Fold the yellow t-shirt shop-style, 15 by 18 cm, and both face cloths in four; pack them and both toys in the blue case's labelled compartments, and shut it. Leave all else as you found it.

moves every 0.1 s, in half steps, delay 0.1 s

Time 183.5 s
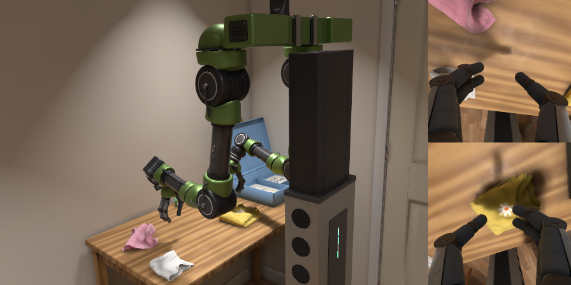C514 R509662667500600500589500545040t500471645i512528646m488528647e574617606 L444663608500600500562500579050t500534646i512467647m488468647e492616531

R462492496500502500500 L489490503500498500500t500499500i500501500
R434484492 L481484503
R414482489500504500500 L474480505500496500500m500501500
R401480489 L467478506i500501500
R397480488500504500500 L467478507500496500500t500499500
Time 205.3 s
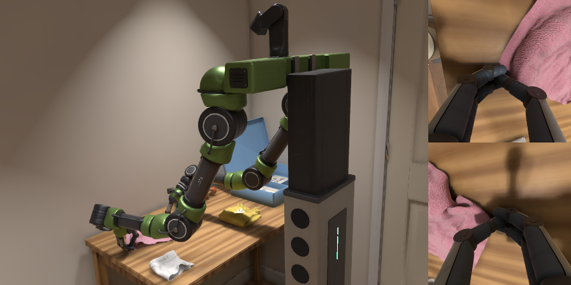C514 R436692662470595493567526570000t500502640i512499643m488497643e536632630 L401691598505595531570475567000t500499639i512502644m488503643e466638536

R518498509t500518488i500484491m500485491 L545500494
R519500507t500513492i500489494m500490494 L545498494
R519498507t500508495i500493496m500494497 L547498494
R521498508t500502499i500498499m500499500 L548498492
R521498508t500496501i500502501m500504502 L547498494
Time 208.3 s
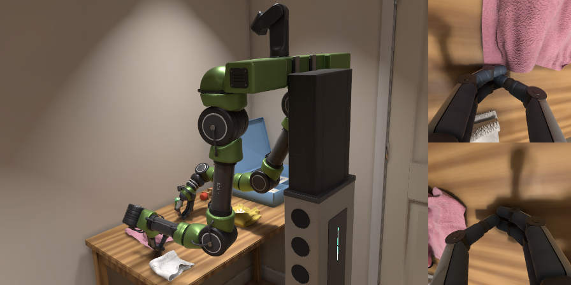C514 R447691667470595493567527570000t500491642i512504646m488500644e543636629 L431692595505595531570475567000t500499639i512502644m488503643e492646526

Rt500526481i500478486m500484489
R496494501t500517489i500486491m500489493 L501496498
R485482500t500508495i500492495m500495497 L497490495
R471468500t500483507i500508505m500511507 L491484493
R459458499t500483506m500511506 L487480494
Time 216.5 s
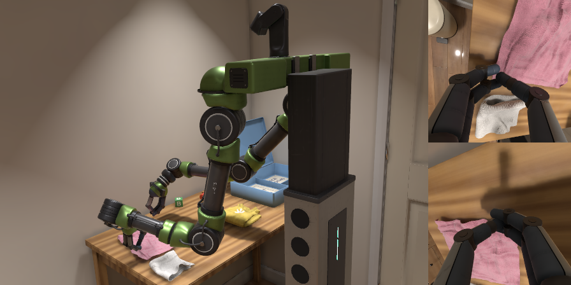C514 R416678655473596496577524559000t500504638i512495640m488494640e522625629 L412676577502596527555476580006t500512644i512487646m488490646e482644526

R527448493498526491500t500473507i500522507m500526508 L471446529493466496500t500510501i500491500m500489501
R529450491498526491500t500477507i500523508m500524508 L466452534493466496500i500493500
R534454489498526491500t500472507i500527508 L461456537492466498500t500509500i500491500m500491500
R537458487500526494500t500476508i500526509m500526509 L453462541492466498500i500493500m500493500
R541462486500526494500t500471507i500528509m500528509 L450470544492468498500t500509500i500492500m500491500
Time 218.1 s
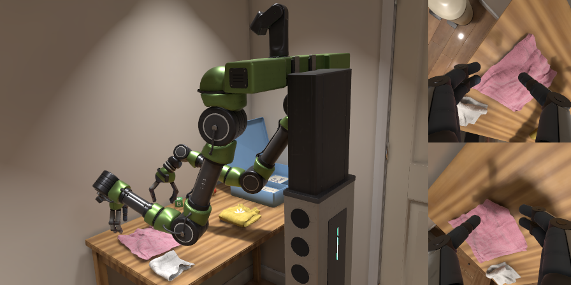C514 R428662651483599502594516530062t500460645i512539647m488539647e531632622 L395662591497598517516484597060t500539646i512462647m488462647e470640534

R488510484502486494500t500499501i500501500m500501500 L536506475496520505500t500501500i500499500m500499500
R483512479500484492500t500498500i500503500m500503500 L543510472496524505500t500502500i500498500m500498500
R481516478500482492500t500499500i500501500m500501500 L544512475496526505500t500501500i500499500m500499500
R481516478502482492500t500497500i500504500m500504500 L545512479496526505500t500503500i500497500m500497500
R481518478502482494500t500499500i500501500m500501500 L544514485496526505500t500501500i500499500m500499500
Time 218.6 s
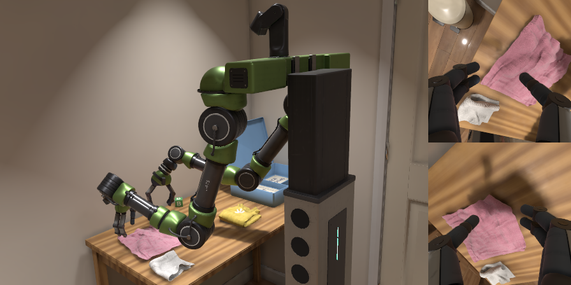C514 R424665647488599501591510541066t500458646i512541647m488541647e526629622 L403664586495599515533487594064t500541646i512460647m488460647e476642531

R480520476502482494500t500497500i500503500m500503500 L544516489496526507500t500503500i500497500m500497500
R478520473500484494500 L544518491496528507500t500501500i500499500m500499500
R479522471500486492500 L541520495496526505500t500503500i500497500m500497500
R475522468502488494500 L537520500496526505500
R475526464502488494500 L540520507495526505500
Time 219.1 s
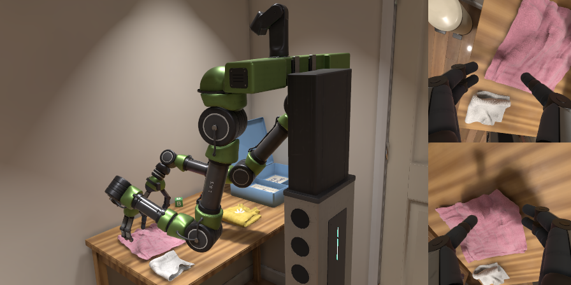C514 R419670641494600501586505551072t500455646i512544647m488544647e519625622 L412669584494599514551491586070t500544646i512457647m488457647e482644530

R475528462502488494500 L545522517495524505500
R478528461500488494500 L553524527493522504500
R478528461500488494500 L560528537493522502500
R480532466500488494500 L563532542493522502500
R482534468500488494500 L563534544493522502500
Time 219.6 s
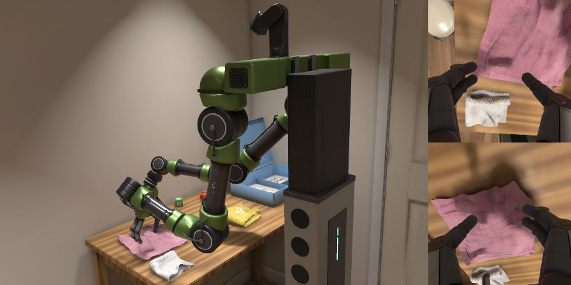C514 R414677633499600501581500559072t500455646i512544647m488544647e512619620 L423674590493599510565497576072t500545646i512457647m488457647e487645530

R487536473499490496500 L555538542493522502500
R489538478501492498500 L546542537493520502500
R492542483 L532548534494516500500
R494544486500496500500 L523556531494512500500
R497542489500498500500 L513554527496508499500
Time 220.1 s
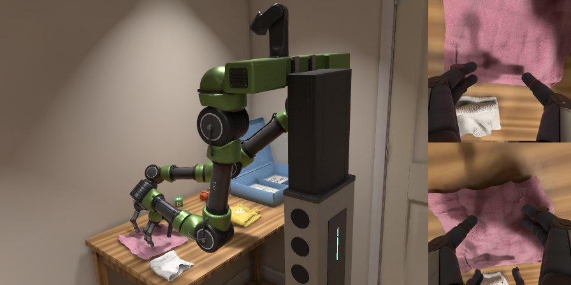C514 R411686628501600501577498564072t500455646i512544647m488544647e506613619 L431684598493600505575502566072t500545646i512457647m488457647e489645531

R498534493 L507546521496504499500
R501522496 L503530511
hold
hold
hold
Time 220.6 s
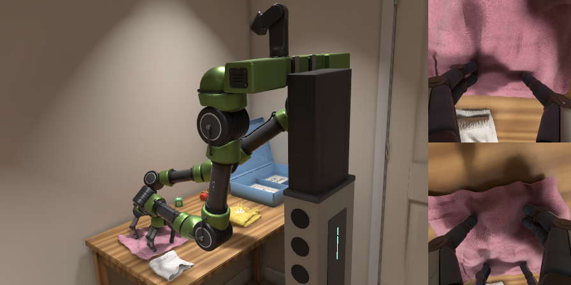C514 R410691628501600501577499564072t500455646i512544647m488544647e504610619 L432691601494600504576502564071t500545645i512457647m488456647e488645532

hold
Lt500499500i500501500
Rt500511499i500492500m500492499 Lt500490500i500507500m500507500
Rt500521497i500484498m500484498 Lt500482498i500514499m500514499
Rt500528494i500478497m500479497 Lt500477496i500517498m500518498
Rt500520495i500483497m500483497 Lt500482496i500515498m500516498
Rt500510499i500489499m500489499 L502500501t500490499i500510499m500511499
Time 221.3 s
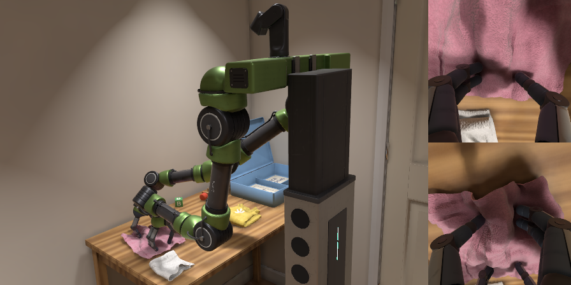C514 R410691628501600501577499564033t500477642i512527645m488527645e504610619 L432691601494600504576502565039t500526643i512471645m488469646e488645532

Rt500502501m500495500 Lt500497501i500505500
R502496499t500495503i500502502m500502502 Lt500504502i500499501m500499501
Rt500486503i500511502m500511502 Lt500512502i500491501m500491501
Rt500481503i500515502m500515502 Lt500516502i500487501m500488501
Rt500485502i500513501 Lt500515502i500489501m500488501
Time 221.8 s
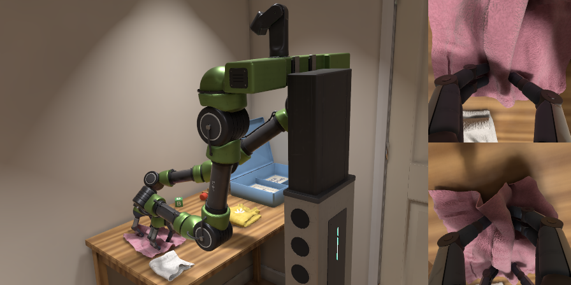C514 R410691627501600501577498564034t500475644i512526646m488526646e504610619 L432691601494600504576502565037t500526644i512473646m488472646e488645532

Rt500489501 Lt500512501
Rt500493501 Lt500509501m500497501
Rt500495501 Lt500507500
Rt500499500i500499500m500499500 Lt500502500
Rt500510498i500493499m500493499 Lt500487498i500509499m500509499
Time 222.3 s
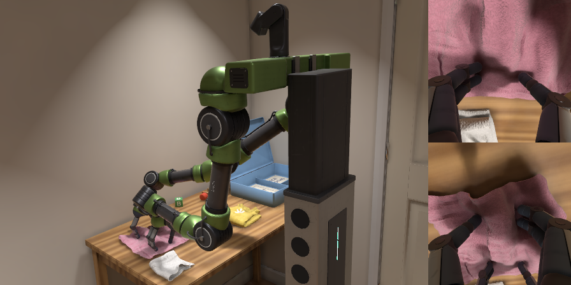C514 R410691627501600501577499564057t500461646i512536646m488535647e504610619 L432691601494600504576502565060t500541645i512464646m488464647e488645532

Rt500521495i500485497m500485497 Lt500472494i500519496m500519496
Rt500529492i500479495m500479495 Lt500462487i500528492m500528492
Rt500520495i500484497m500484497 Lt500473490i500523494m500523494
Rt500508498i500492499m500492499 Lt500487495i500513497m500513497
Rt500496503i500502502m500502502 Lt500504504i500499502m500499502
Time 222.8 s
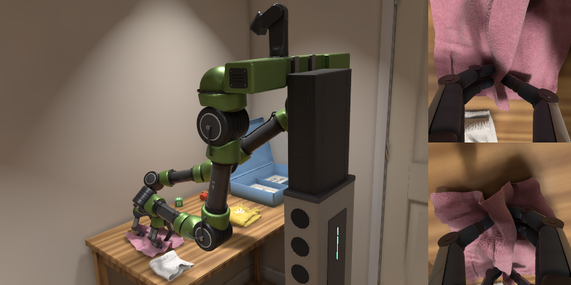C514 R410691627501600501577498564010t500488639i512516642m488516643e504610619 L432691601494600504576502565000t500504635i512490640m488490640e488645532

Rt500485505i500511503m500511503 Lt500519509i500485505m500485505
Rt500481505i500515503m500515503 Lt500527509i500479505m500479505
Rt500484504i500512502m500513502 Lt500522506i500482504m500482504
hold
Rt500494502 Lt500507502m500493501
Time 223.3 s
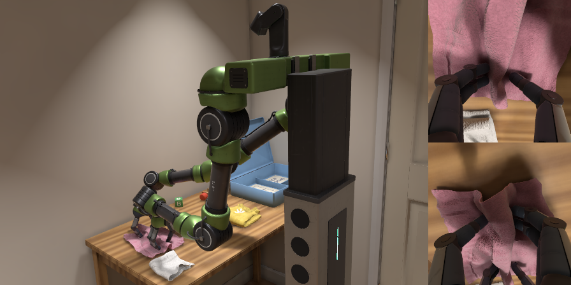C514 R410691627501600501577498564041t500471645i512529646m488529646e504610619 L432691601494600504576502565039t500528644i512472646m488472646e488645532

Rt500496501 Lt500505501
Rt500499500m500499500 Lt500501500i500501500m500499500
Rt500509498i500494499m500494499 Lt500493499i500506499m500507499
Rt500517495i500488497m500487497 Lt500485496i500512497m500513497
Rt500523493i500483496m500483496 Lt500478493i500517496m500518496
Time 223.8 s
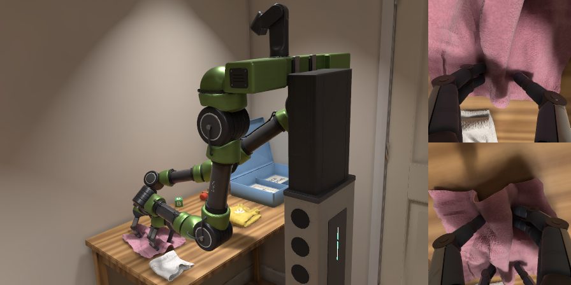C514 R410691627501600501577499564033t500476644i512526645m488526645e504610619 L432691601494600504576502565034t500525644i512475646m488474646e488645532

Rt500515495 Lt500484495i500512497
Rt500505500i500494500m500495500 Lt500509503i500494502m500495502
Rt500498502i500500501m500500501 Lt500515506
Rt500491504i500506502m500506502 Li500490503m500490503
Rt500486505i500510503m500510503
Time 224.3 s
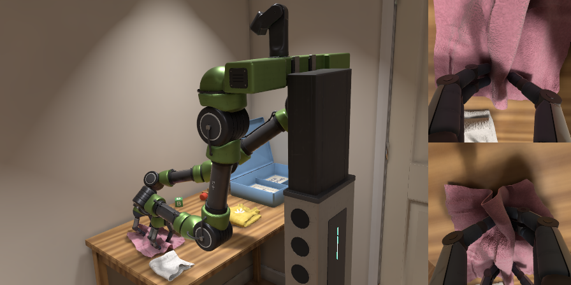C514 R410691627501600501577498564013t500486642i512516644m488516644e504610619 L432691601494600504576502565031t500524645i512476646m488476646e488645532

Rt500487504i500510503m500510503 Lt500505501
Rt500491502
Rt500494501 Lt500504501
Rt500495501 Lt500504501
Rt500498501i500499500m500499500 Lt500503501i500501500m500501500
Rt500503499i500496499m500496499 Lt500496499i500504499m500504499
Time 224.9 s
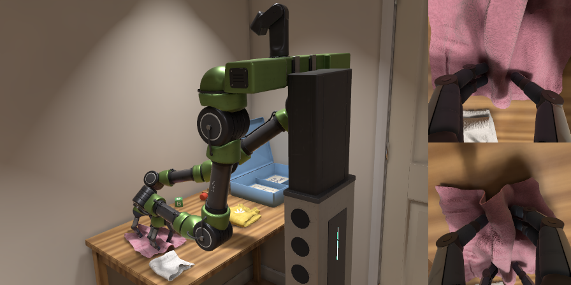C514 R410691627501600501577499564035t500473645i512525647m488525647e504610619 L432691601494600504576502565035t500527645i512474646m488474646e488645532

Rt500511497i500491498m500491498 Lt500485495i500511497m500511497
Rt500517494i500487496m500487496 Lt500476491i500518494m500518494
Rm500489497 Lt500479492i500516495m500516495
Rt500506499i500495499m500494499 Lt500508504i500495503m500495503
Rt500500502i500499501
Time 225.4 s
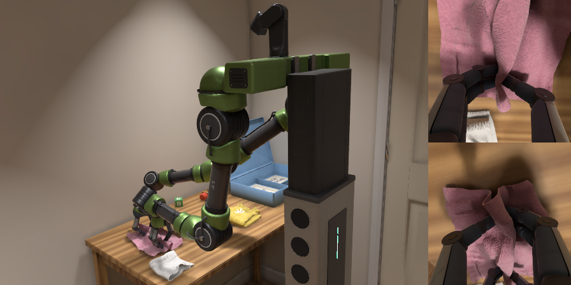C514 R410691628501600501577498564006t500489640i512513643m488512643e504610619 L432691601494600504576502565000t500507639i512490643m488490642e488645532

Rt500497503i500501502m500501502 Lt500517507i500489504
Rt500497503i500501502m500502502 Lt500507503
Rt500497502i500501501 Lt500503501i500500501m500498501
Ri500501501 Lt500497499i500504499m500503499
Rt500497501i500502501m500503501 Lt500488496i500511497m500510497
Rt500495501i500504501m500504501 Lt500481492i500516494m500516495
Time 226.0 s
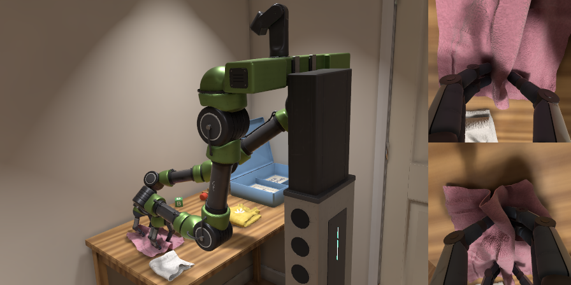C514 R410691627501600501577498564011t500486644i512515646m488514646e504610619 L432691601494600504576502565021t500519645i512481646m488481646e488645532

Rm500504501 Lt500483493m500514495
Rt500497502i500501501m500501501 Lt500493497i500507498m500507498
Rt500502500i500497500m500497500 Lt500498501i500503500m500503500
Rt500510496i500491497m500492497 Lt500501502i500501501m500500501
Rt500517493i500486495m500486495 Lt500503502i500499501m500499501
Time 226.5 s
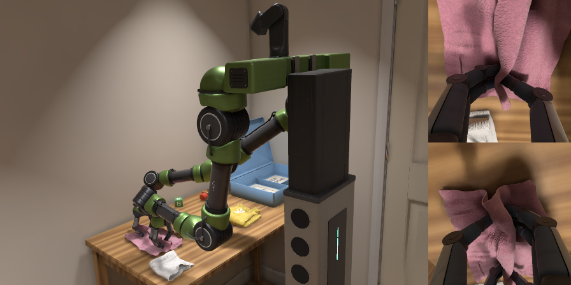C514 R410691627501600501577498564015t500484645i512516647m488515647e504610619 L432691601494600504576502565000t500506640i512492643m488493643e488645532

Rt500512495i500490496m500490496 Lt500503502i500499501m500499501
R502498501t500503499i500497499m500496499 Lt500504503i500498502m500498502
Rt500504499i500495499m500495499 Lt500500501i500501501m500500501
Rt500503499i500496499m500496499 Lt500497499i500503499m500503499
Rt500503499 Lt500497499i500503499m500502499
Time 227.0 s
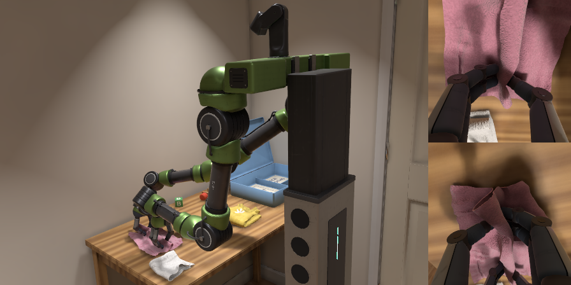C514 R410691628501600501577498564000t500493641i512508644m488507644e503609619 L432691601494600504576502565001t500509643i512491645m488492645e488645532

Rt500506498i500494498m500494498 Lt500497499i500503499m500503499
Rt500514493i500488495m500488495 Lt500492497i500506498m500506498
R504498499t500519489i500483492m500483492 Lt500485492i500512494m500512495
Rt500522486i500480490m500480490 Lt500476485i500520489m500519490
Rt500523485i500480489m500480489 Lt500476484i500521489m500520489
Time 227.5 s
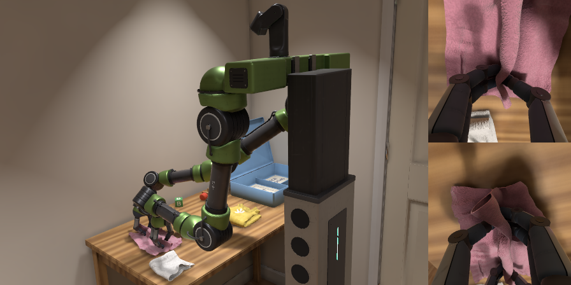C514 R410691628501600501577498564000t500495641i512506644m488506644e503609619 L432691601494600504576502565000t500506642i512493644m488494644e488645532

Lt500476484i500521489m500520489
Rm500480489
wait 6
R504490499e495486503 L502492499e497492503
R504478499e495474503 L502478499e497478503
R504460501e495456503 L502462501e497462503
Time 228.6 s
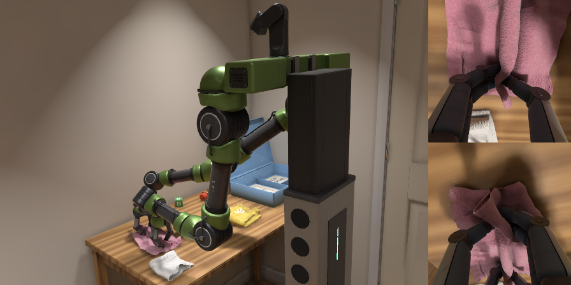C514 R410690627502600501577498564000t500495641i512506644m488506644e504608619 L432690601494600504576502565000t500505642i512493644m488495644e488644532

R504444499e498450501 L502446501e497452503
R504432499e502450501 L502434501e495446503
R504432499e502448501 L502434499e495446503
R504438501e498444501 L502440499e497446503
R504444501e495440503 L502446501e497446503
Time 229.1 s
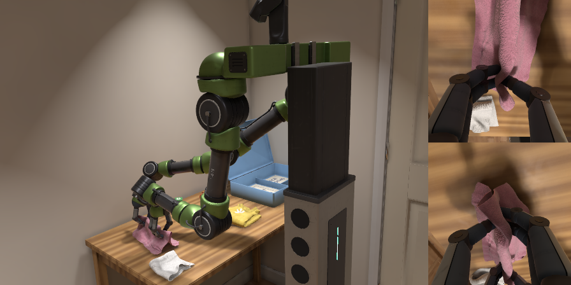C514 R410677627501600501577498564000t500495641i512506644m488506644e504599619 L432677601494600504576502565000t500505642i512493644m488495644e488633532

R504444501e495442503 L502444501e497446503
R502444499e496442501 L502444501e497446503
R504446499e496442501 L504446499e498448501
R504448499e495440503 L504448499e498446501
R504446499e495440503 L504448499e497446503
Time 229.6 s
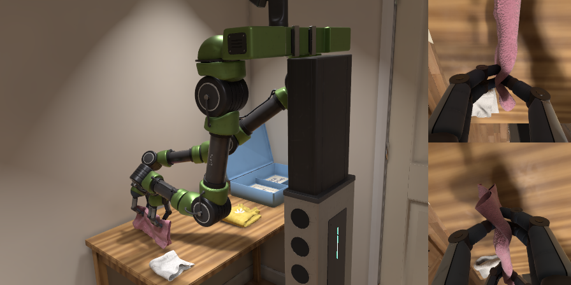C514 R410666627501600501577498564000t500495641i512506644m488506644e504587619 L432666601494600504576502565000t500505642i512493644m488495644e488621532

R504444501e495440503 L502446501e497446503
R504448499e493438502 L502450501e497446503
R504458499e489434503 L502460501e498448501
R504474499 L502474501
hold
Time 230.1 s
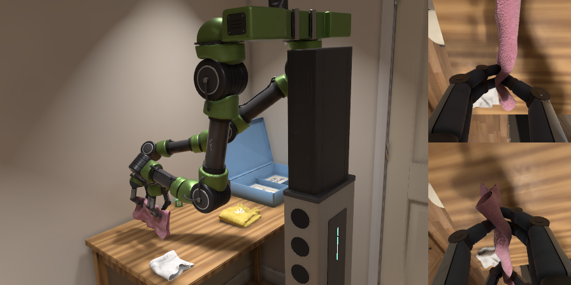C514 R410656628501600501577498564000t500495641i512506644m488506644e504575619 L432656601494600504576502565000t500505642i512493644m488495644e488610532

hold
hold
hold
L504498499
hold
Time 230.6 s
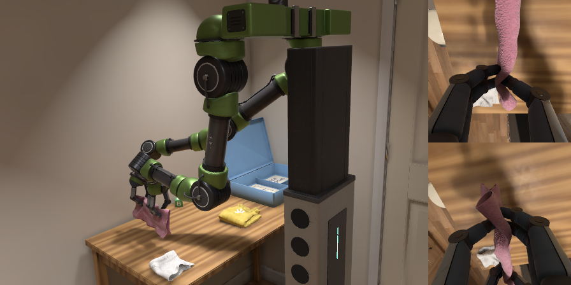C514 R410656628501600501577498564000t500495641i512506644m488506644e504575619 L432656601494600504576502565000t500505642i512493644m488495644e488610532

hold
hold
hold
R507500506499504502500 L502500501500508500500
R513502514499512502500 L503504503498514501500
R523506523499520502500 L503508505498522501500
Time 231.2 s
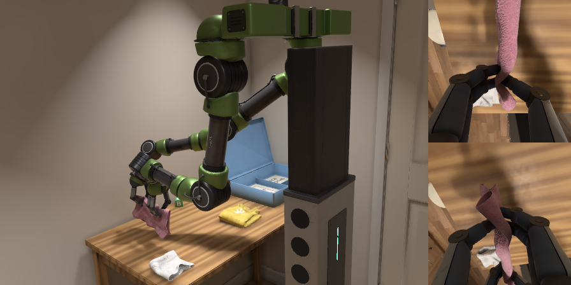C514 R410657628501600501578499563000t500495641i512506644m488506644e505576619 L432656601494600504578502563000t500505642i512493644m488495644e488610533

R530508527499526504500 L504510507497528503500
R533510530499530504500 L502510509499532504500
R533512530497532503500 L502512509499532504500
R533510530497532503500 L499512510499532504500
R533512530499532504500 L499512510499532504500
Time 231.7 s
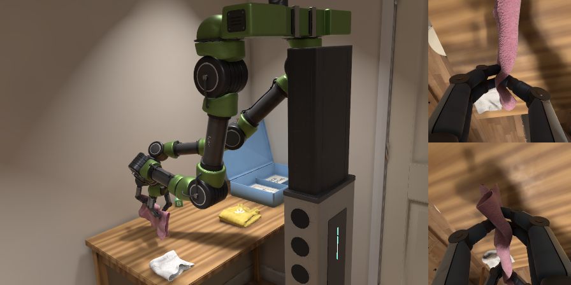C514 R416659634499600499589501546000t500495641i512506644m488506644e515587619 L432659603492600504589505545000t500505642i512493644m488495644e485609536

R536512528499532504500 L499512510497532503500
R536512527499532504500 L499512512497532503500
R536512527499532504500 L501510513499532504500
R535512524501532504500 L499510512499530504500
R530510521501526504500 L499508510499526504500
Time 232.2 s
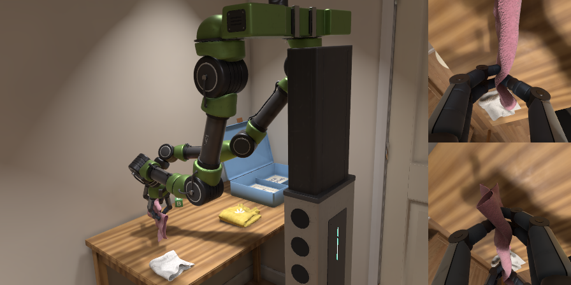C514 R423662640496600499597504524000t500495641i512506644m488506644e525594619 L431662605491599505597508523000t500505641i512493644m488495644e482608540

R523506515501520502500 L498506508499520502500
L501504504
hold
hold
hold
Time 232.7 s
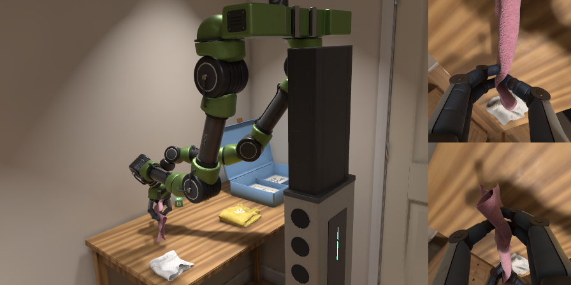C514 R426663642495600500599505513000t500495641i512506644m488506644e528597618 L430664607490599506599509512000t500505641i512493644m488495644e481607541

hold
hold
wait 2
R507502496499496502500 L512502495499496502500
R511506491499490504500 L523504492499490504500
R518512486498484506500 L539510488498484506500
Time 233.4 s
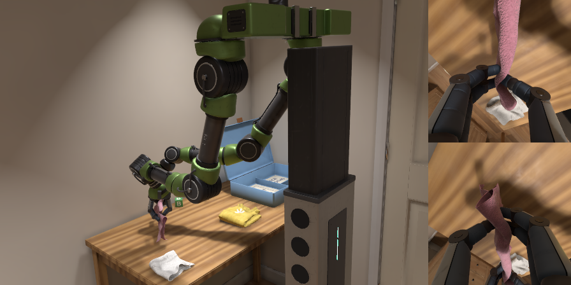C514 R427664642494600499599506515000t500495641i512506644m488506644e529597618 L432664606489599505599510514000t500505641i512493644m488495644e482607540

R521514483498480506500 L550514485500480508500
R526518482498480508500 L552518485500478508500
R527518485498482508500 L549520489500482508500
R529520491497486510500 L543522493498486508500
R530522496497492510500 L540524497497492510500
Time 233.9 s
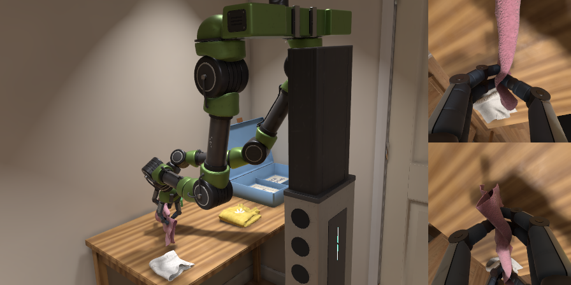C514 R431668638489599497595511528000t500495641i512506644m488506644e535601617 L441668604483599502595516527000t500505641i512493644m488495644e491610533

R531524502497496510500 L537526500497496510500
R532526505497498512500 L536526504497498512500
R533526509497498512500 L535526508497498512500
R534528511496498513500 L537528510497498512500
R536528514496500513500 L538528513497500512500
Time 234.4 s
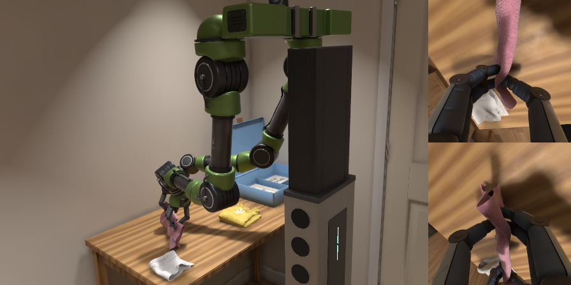C514 R438673639481598494593520530000t500495641i512506644m488506644e543604616 L448674605475597499593524529000t500505641i512493644m488495644e495611529

R536528514496500513500 L538530513496500513500
R536528514497500512500 L538528513496500513500
R536526514497500512500 L537526510497500512500
R536524514497500512500 L537526510497500512500
R536524512497500512500 L537526510497500512500
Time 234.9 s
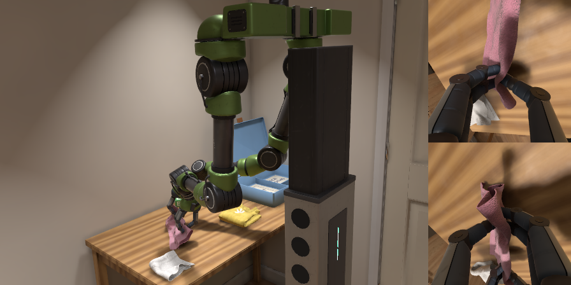C514 R445680642472596491591529530000t500495641i512506644m488506644e551607615 L456680608466594497590533529000t500505641i512493644m488495644e498611528

R536524512497500512500 L539524511497500512500
R536524512497500512500 L539524511497500512500
R538522513497500512500 L539524509497502512500
R539520511497500512500 L539524509497502512500
R539520511495500511500 L539522509497500512500
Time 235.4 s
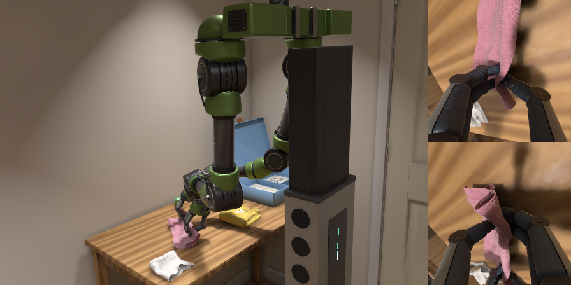C514 R453685645464593489588538529000t500496641i512506644m488506644e557609614 L463685611458591494586542528000t500505641i512493644m488495644e499611528

R537520510497500512500 L539520509497500510500
R530516510497500510500 L533516507498500508500
R525512509498500508500 L526512505498500506500
R513506504 L516506502
hold
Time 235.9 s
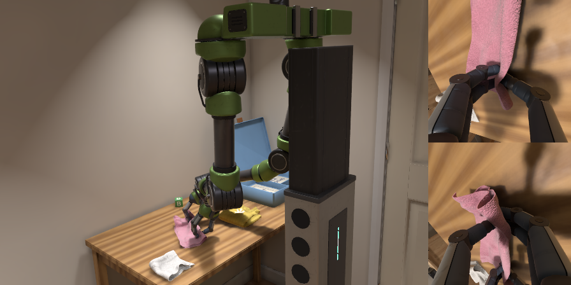C514 R459688647458590487585544528000t500496641i512506644m488506644e561609613 L469688612453588493584547527000t500505641i512493644m488495644e499611529

hold
hold
R512496503501500496500t500522486 L511500499501500496500
R521496508502500492500t500515492i500487494m500487494 L518500501502500492500t500484491i500514493m500513494
R523496508504500487500t500498501i500502500m500502500 L520500501504500487500t500501500i500499499m500498500
R519498505507500481500t500489504i500509502m500509502 L518500503505502481500t500510504i500492502m500490503
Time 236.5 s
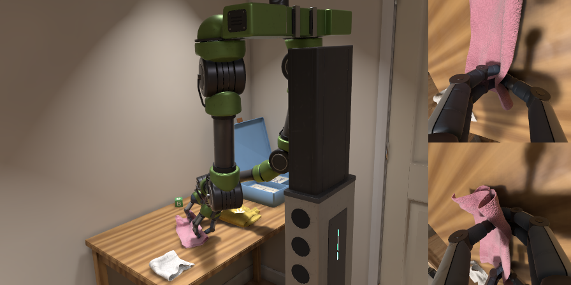C514 R461688647460591487586542528000t500495641i512506644m488506644e562610613 L471688613455589493585545528000t500505642i512493644m488495644e499611529

R515498504509500475500t500477505i500520503m500520503 L516500502506502477500t500521504i500482502m500480503
R517500505509500474500t500486504i500511502m500511502 L517500505507500475500t500514504i500489503m500488503
R519500505509500474500t500487502i500512501m500512501 L519500505507500473500t500513501i500488501m500487501
R523498506509500474500t500497500i500504500m500504500 L523498506509500474500t500503500i500497500m500497500
R528498505506500477500t500490500i500511500m500511500 L527498507508500477500t500510500i500490500m500490500
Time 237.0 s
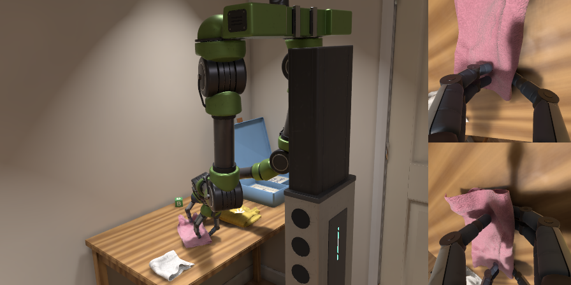C514 R465688649477597493592524530029t500476646i512522647m488522647e562610612 L475689614471596498591528529029t500524646i512478647m488478647e499611529

R531498507505500483500t500491500i500510500m500510500 L531498508505500483500t500510500i500490500m500490500
R533498507 L533500509503500490500i500491500
R535498510 L535500510
R533496509 L535496510
R535494510 L535492510
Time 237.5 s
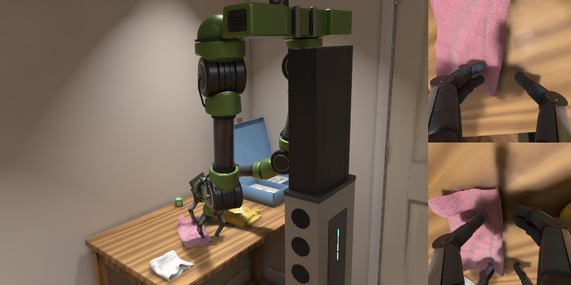C514 R472688651486599496594515531049t500467646i512533647m488533647e564610611 L482689616481598501594518530050t500534646i512468647m488467647e499611529

R533486509 L533486509
R529480508 L529480508
R522474504500502500500 L520466503503494497500
R515472500 L511452499505488495500
R509462498498504499500 L505442495508480492500
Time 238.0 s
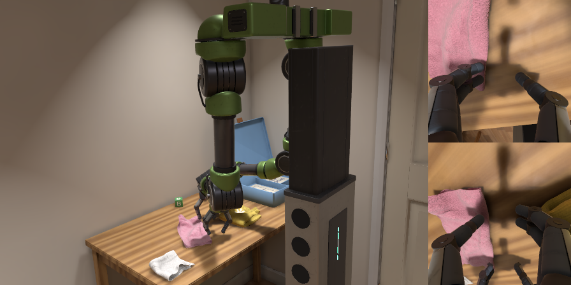C514 R478685653486599495594515530050t500466646i512533647m488533647e568611609 L488684618481598501593517532050t500534646i512467647m488467647e500611528

R506456500498506499500 L502436492511474491500t500501500i500498500m500498500
R504454499498508501500 L496442493509468490500
R502458499498508501500t500501500i500499500m500499500 L488450491507466491500t500503500i500497500m500497500
R500462500498508501500i500498500m500498500 L478458490505464491500
R496466501498510501500t500503500i500497500m500497500 L468462487505464491500t500503500i500497500m500497500
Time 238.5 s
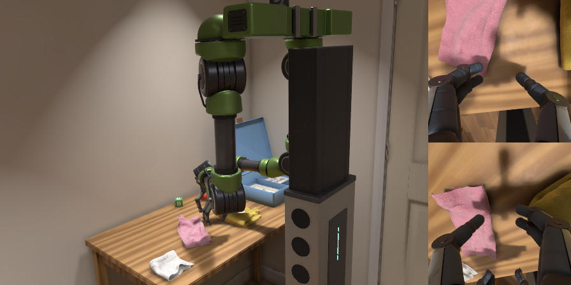C514 R479676653485599495595516526049t500467646i512533647m488533647e571611607 L487672617487599504585509551054t500536646i512465647m488465647e501611521

R489470503498512501500t500507498i500496499m500495499 L457466484507464491500
R482470505499512502500t500503500i500497500m500496500 L448468479506466493500t500503500i500497500m500497500
R475472508499510502500t500507498i500494499m500494499 L437472474504466493500t500502500
R469472508499510502500t500501500i500497500m500498500 L429474472504466493500t500503500i500497500m500497500
R462474510498512501500t500504499i500497499m500497499 L417476469504466493500
